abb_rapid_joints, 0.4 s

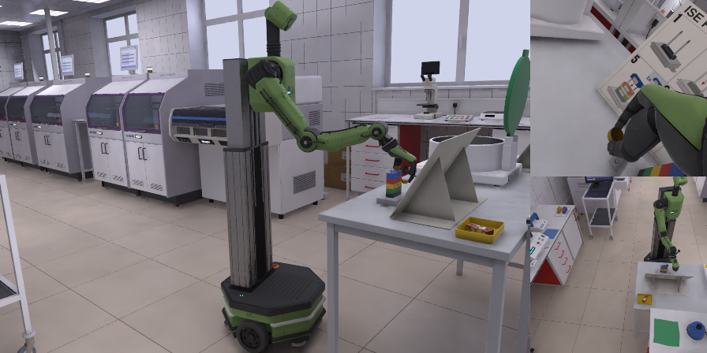R joints 32 -5 73 -68 -7, 656 -103 64, 0 0 -100, 99 14 0, 9, tips 15 29 124, 16 62 125, 7 44 68, -10 40 59. Torso joints 745. Base. Camera 925 -1802 456, -45 87 -22, 89 46 -4
MoveAbsJ [31.6,-4.7,73.2,-67.8,-6.7], vmax, fine, tool0;
g_MoveTo 9.3;
Set_thumb [15.0,28.7,123.7];
Set_index [15.5,61.8,125.1];
Set_middle [6.8,44.1,67.7];
Set_ring [-9.8,40.5,59.3];
Set_torso [744.6];
Set_base [0.0,0.0,0.0];

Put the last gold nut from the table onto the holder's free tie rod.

MoveAbsJ [34.9,-2.9,85.3,-83.1,-4.1], vmax, fine, tool0;
g_MoveTo 0.0;
Set_thumb [15.9,41.4,120.0];
Set_index [17.0,49.6,120.8];
Set_middle [6.8,44.1,64.1];
Set_ring [-9.8,41.4,57.2];
Set_base [0.1,0.0,0.0];
